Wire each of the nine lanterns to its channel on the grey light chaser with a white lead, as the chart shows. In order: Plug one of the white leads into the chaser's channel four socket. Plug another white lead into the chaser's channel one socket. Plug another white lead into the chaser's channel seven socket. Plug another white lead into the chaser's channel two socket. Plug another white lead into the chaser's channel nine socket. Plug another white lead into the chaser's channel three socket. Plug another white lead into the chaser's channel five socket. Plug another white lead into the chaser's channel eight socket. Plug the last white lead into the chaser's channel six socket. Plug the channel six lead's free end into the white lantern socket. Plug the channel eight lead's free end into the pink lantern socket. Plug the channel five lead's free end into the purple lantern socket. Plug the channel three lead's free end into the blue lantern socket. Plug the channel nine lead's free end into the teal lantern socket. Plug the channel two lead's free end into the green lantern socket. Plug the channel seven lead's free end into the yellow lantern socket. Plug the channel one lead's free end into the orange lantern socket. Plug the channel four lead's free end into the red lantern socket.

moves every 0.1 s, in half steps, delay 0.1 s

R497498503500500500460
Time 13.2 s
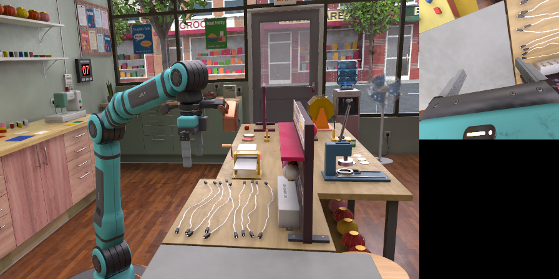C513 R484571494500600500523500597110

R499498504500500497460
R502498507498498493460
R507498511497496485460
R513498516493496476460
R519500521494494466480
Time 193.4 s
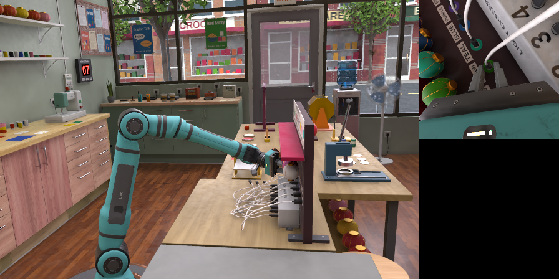C513 R581622614571519433506594533022

R496494502
R493494505
R487494510503496500500
R477492515504490498500
R469490521508482496500
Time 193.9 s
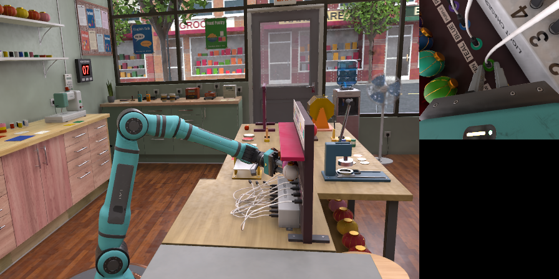C513 R580622616572520434505594534022

R463492526513474497500
R460492529518466497500
R458494533521462497500
R455496536524458499500
R454502543526456500500
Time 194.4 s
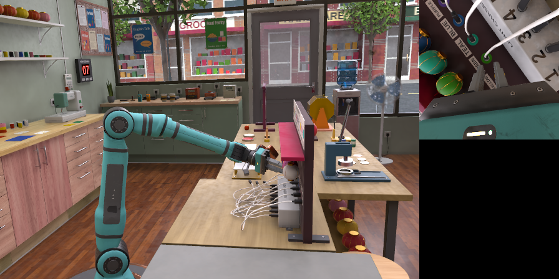C513 R573621621584524452500590544022

R453504547527454502500
R454508550526454503500
R455508551526454506500
R455512551526456509500
R458514554527456512500
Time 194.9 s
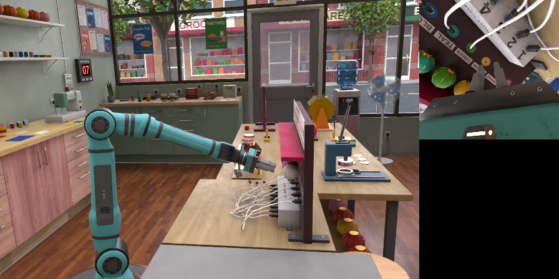C513 R564622631594531485482581557022

R460516555528456513500
R464518556527456514500
R464522556526458519500
R469524557525458520500
R470524556525460523500
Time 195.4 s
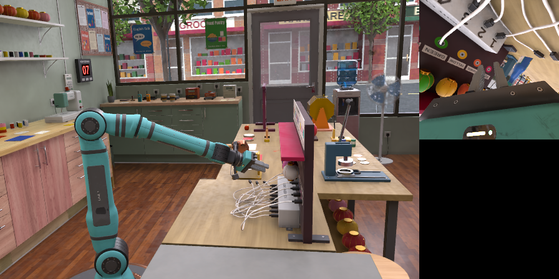C513 R557626643590540519457567561022

R474524557524460525500
R474526557522460526500
R478528555521460528500
R480530553520462529500
R482530553520462532500
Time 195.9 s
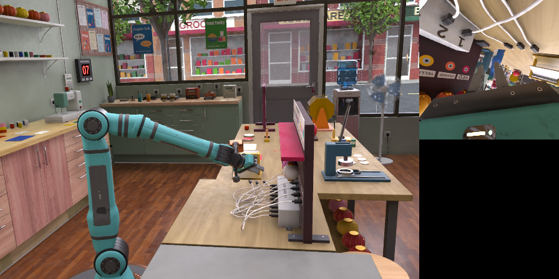C513 R552632654572549549431547555022

R487530551517462532500
R488530550516462534500
R492532548515464535500
R494532545514464537500
R498532540512466536500
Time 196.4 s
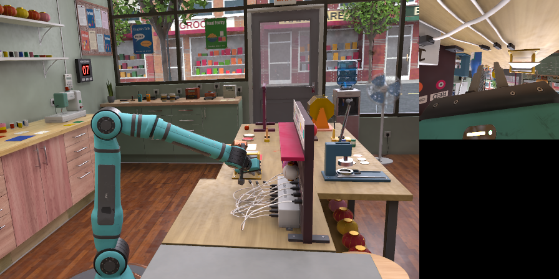C513 R549639664545555570411523539022

R501530537509470533500
R505524535508474528500
R506518531506482521500
R505512525504488514500
R503506518
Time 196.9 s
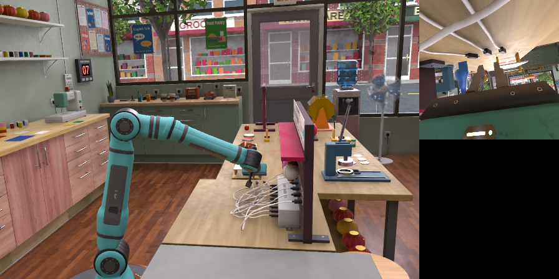C513 R550645672519558579403502522022

hold
hold
hold
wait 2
R498504499
R498510499
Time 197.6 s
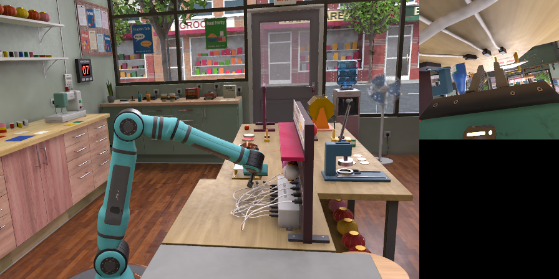C513 R551645674517557580402500521022

R498522499501502498500
R498530499501504498500
R498532499
R498526499
hold
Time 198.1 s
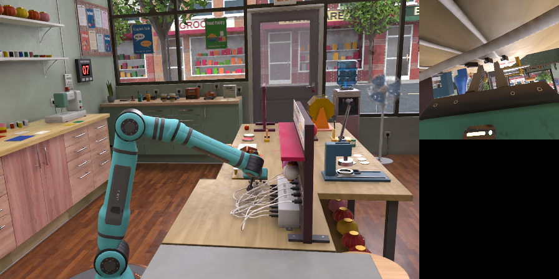C513 R551651674518557580402500522022

hold
hold
hold
R497498500500500500478
hold
hold
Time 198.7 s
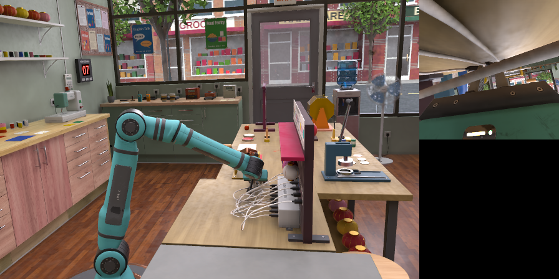C513 R551652674518557580403500522020

hold
R497496497
R497492497
R497488497500502497500
R497478497499506492500
R498470496497510485500
R498462493495516478500
